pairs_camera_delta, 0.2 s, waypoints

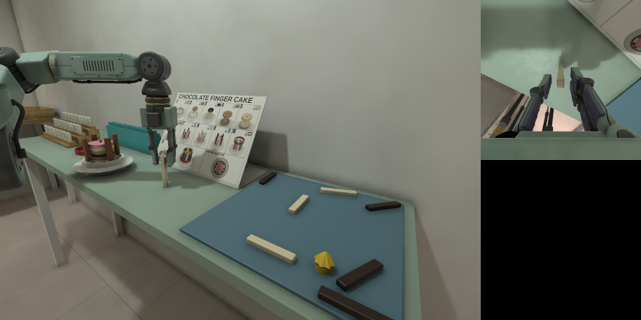R -224 -4 645, -2 95 31, 100 2 -1, 34. Base. Camera 295, 2 -95 -32

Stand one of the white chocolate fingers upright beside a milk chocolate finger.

position x=+0 y=+0 z=+0 rotation rx=+0.0 ry=-0.1 rz=+0.0 grip=-24 | base forward=+0 left=+0 turn_left=+0.0
